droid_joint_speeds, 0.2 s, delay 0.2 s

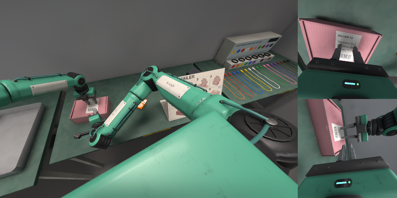R joints 75 2 -117 105 -2 -103 29, 555 83 148, 97 1 -25, 25 -4 97, 9. L joints 95 15 -125 71 108 -61 32, 688 101 95, -1 -1 -100, -30 -95 1, 37. Torso joints 678. Base. Head -29 52. Camera 124 -36 682, 54 -30 -79, -48 -88 0

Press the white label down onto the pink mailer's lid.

[0.28, 0.56, -0.15, 0.61, -0.16, 0.20, 0.02, 0.64, -0.05, 0.00, -0.01, -0.01, -0.03, 0.04, 0.00, 0.66, 0.005, 0.000, 0.000, 0.00, 0.00, 0.00]
